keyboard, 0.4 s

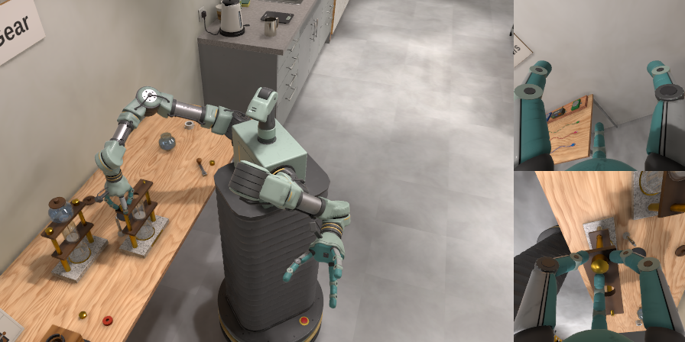R -530 1233 1201, 0 100 0, -48 0 88, 38, tips 0 -27 147, 23 13 146, -24 14 147. L 143 956 651, -30 7 -95, -95 0 30, 142, tips 0 82 147, 71 -41 147, -71 -41 147. Base. Camera 1500, -1 66 75, 100 1 0

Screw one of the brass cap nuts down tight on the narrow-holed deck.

R> a1 r27 w2 thumb 0 -2 0 middle -1 0 0
